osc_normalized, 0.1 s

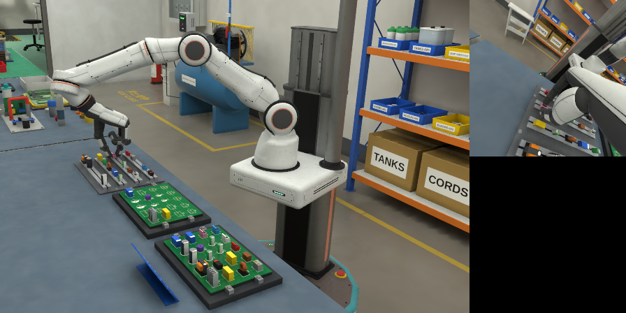R 424 -431 37, -2 0 -100, -93 36 2, 1, tips 21 49 177, 23 81 179, 9 62 105, -14 57 94, -30 56 85. Base. Camera 1356 882 605, -72 -60 -35, -64 76 3

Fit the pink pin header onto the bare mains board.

[-0.008, 0.005, -0.005, 0.000, 0.000, 0.000, 1.00, -0.003, 0.009, 0.000, -0.008, 0.025, -0.005, 0.000, 0.000, 0.000, 0.000, 0.000, 0.000, 0.000, 0.000, 0.000, 0.000, 0.000, 0.000]
